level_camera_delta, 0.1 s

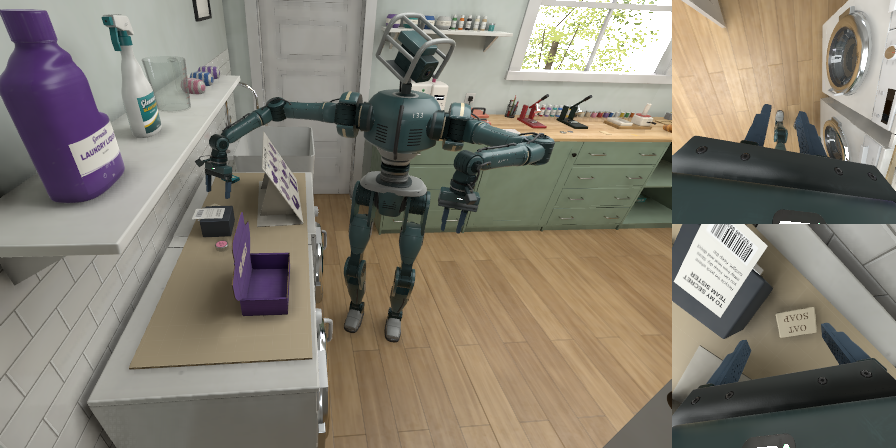R -473 709 1283, -11 97 -20, -86 0 51, 99. L 381 583 880, -4 99 -11, -97 -1 26, 36. Base. Camera 1671, 2 55 83, 100 -4 0

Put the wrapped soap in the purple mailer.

R488516511495503502500 L500500500 B500500500
